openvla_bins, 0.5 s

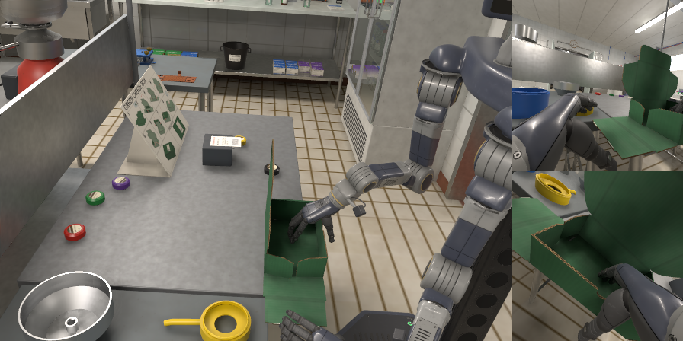R 165 202 1255, -7 85 52, -100 -2 -10, 96, tips 15 -12 123, 21 106 124, 4 106 125, -13 107 122, -28 103 103. L 122 356 974, -33 -6 94, 81 49 31, 96, tips 15 12 123, 21 -106 124, 4 -106 125, -12 -107 122, -28 -104 102. Base. Camera 840, 6 -85 -53

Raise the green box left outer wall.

128 128 128 128 128 128 255 128 128 128 128 128 128 128 129 128 128 128 128 128 128 128 125 136 134 127 124 135 254 128 128 128 128 128 128 128 128 128 128 128 128 128 128 128 128 128 128
